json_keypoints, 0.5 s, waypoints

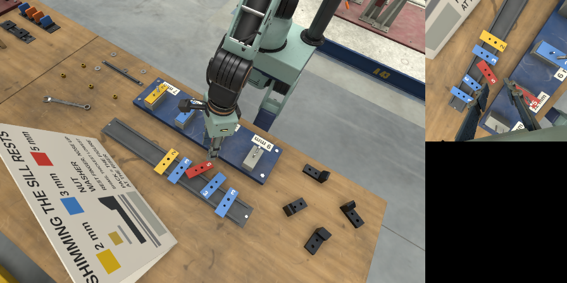R 487 63 92, 13 -2 -99, -69 -72 -8, 42. Base. Camera 752 194 689, -43 -20 -88, -55 83 8
{"arm": {"points": [471.4, 64.5, 211.2, 507.8, 84.9, 94.5, 465.6, 40.3, 89.8]}, "base": [0.0, 0.0, 0.000]}

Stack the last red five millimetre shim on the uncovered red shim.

{"arm": {"points": [494.6, 64.2, 164.5, 530.6, 92.3, 49.3, 504.9, 36.6, 44.2]}}
